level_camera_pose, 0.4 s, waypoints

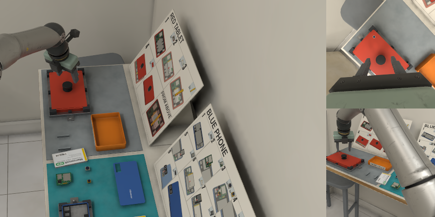R -230 1154 1316, 13 96 25, 88 0 -47, 60. Base. Camera 2106, 7 70 71, 100 -9 0
R443788579513596525588500453060 B500500500

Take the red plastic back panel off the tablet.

R442800579
